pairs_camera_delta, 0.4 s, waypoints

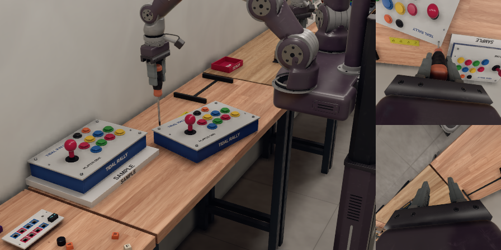R 431 -359 2155, -1 89 45, -86 23 -46, 46. L -101 -149 1768, 4 90 44, -55 39 -74, 33. Base. Camera 893, -1 -90 -44

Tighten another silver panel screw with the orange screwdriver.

R: position x=+0 y=+0 z=+0 | L: position x=-1 y=+13 z=+5 rotation rx=+0.0 ry=-6.0 rz=-3.0 grip=-33
